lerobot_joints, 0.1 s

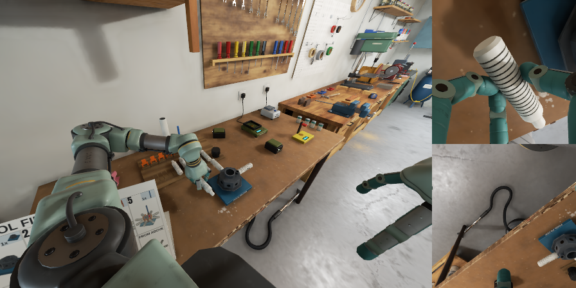R joints 110 31 -73 117 -110 133 133, 365 -115 374, 0 0 -100, 0 100 0, 142, tips 0 -82 147, 71 41 147, -71 41 147. L joints 80 77 -94 126 -132 87 14, 388 372 94, 15 -2 -99, 97 -21 15, 17, tips 0 25 146, 5 -11 139, -5 -11 140. Torso joints 449. Base. Head 38 36. Camera 95 55 630, 64 50 -59, 61 -79 0
{"right_j1.pos": 110.1, "right_j2.pos": 31.4, "right_j3.pos": -73.1, "right_j4.pos": 116.9, "right_j5.pos": -110.4, "right_j6.pos": 133.0, "right_j7.pos": 133.1, "right_grip.pos": 100, "right_thumb_x.pos": 0.0, "right_thumb_y.pos": -81.8, "right_thumb_z.pos": 146.7, "right_index_x.pos": 70.7, "right_index_y.pos": 40.8, "right_index_z.pos": 146.7, "right_middle_x.pos": -70.7, "right_middle_y.pos": 40.8, "right_middle_z.pos": 146.7, "left_j1.pos": 79.6, "left_j2.pos": 77.1, "left_j3.pos": -93.8, "left_j4.pos": 125.9, "left_j5.pos": -131.9, "left_j6.pos": 87.3, "left_j7.pos": 13.6, "left_grip.pos": 12, "left_thumb_x.pos": 0.0, "left_thumb_y.pos": 25.2, "left_thumb_z.pos": 145.5, "left_index_x.pos": 5.0, "left_index_y.pos": -11.2, "left_index_z.pos": 139.4, "left_middle_x.pos": -5.1, "left_middle_y.pos": -11.2, "left_middle_z.pos": 139.8, "t1.pos": 449.3, "forward.pos": 0.0, "left.pos": 0.0, "turn_left.pos": 0.0, "pan.pos": 37.9, "tilt.pos": 36.1}

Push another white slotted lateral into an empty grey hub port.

{"right_j1.pos": 110.1, "right_j2.pos": 31.3, "right_j3.pos": -73.1, "right_j4.pos": 116.9, "right_j5.pos": -110.4, "right_j6.pos": 133.0, "right_j7.pos": 133.2, "right_grip.pos": 100, "right_thumb_x.pos": 0.0, "right_thumb_y.pos": -81.8, "right_thumb_z.pos": 146.7, "right_index_x.pos": 70.7, "right_index_y.pos": 40.8, "right_index_z.pos": 146.8, "right_middle_x.pos": -70.7, "right_middle_y.pos": 40.8, "right_middle_z.pos": 146.8, "left_j1.pos": 79.7, "left_j2.pos": 76.8, "left_j3.pos": -93.9, "left_j4.pos": 126.5, "left_j5.pos": -132.1, "left_j6.pos": 87.0, "left_j7.pos": 10.2, "left_grip.pos": 12, "left_thumb_x.pos": 0.0, "left_thumb_y.pos": -10.0, "left_thumb_z.pos": 124.8, "left_index_x.pos": -17.1, "left_index_y.pos": 9.8, "left_index_z.pos": 117.3, "left_middle_x.pos": 17.9, "left_middle_y.pos": 9.8, "left_middle_z.pos": 116.8, "t1.pos": 449.3, "forward.pos": 0.1, "left.pos": 0.0, "turn_left.pos": 0.0, "pan.pos": 37.8, "tilt.pos": 36.1}
